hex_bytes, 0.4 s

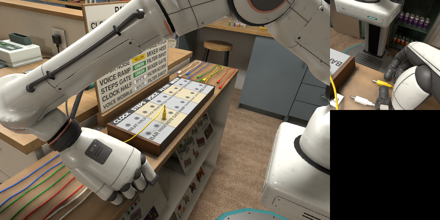R -54 423 378, 19 91 37, 89 0 -45, 7, tips 24 46 154, 25 88 157, 9 61 105, -14 56 94, -30 56 84. Base. Camera 421, 3 51 86, 100 -6 0

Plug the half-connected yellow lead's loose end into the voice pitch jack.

7FF803805800800800F958038287FD8017C87FD800800800800800800800800800800800800
